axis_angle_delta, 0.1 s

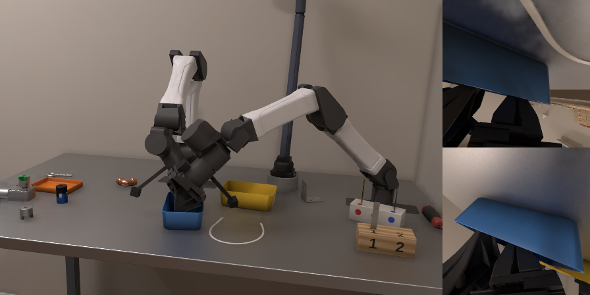R 358 -198 25, 20 65 -74, -83 -29 -48, 0. L 408 -199 30, 29 -64 -71, 88 47 -7, 0. Camera 1321 158 434, -94 -26 -23, -28 96 3

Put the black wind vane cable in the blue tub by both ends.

right gripper: 1.3
left gripper: 1.3
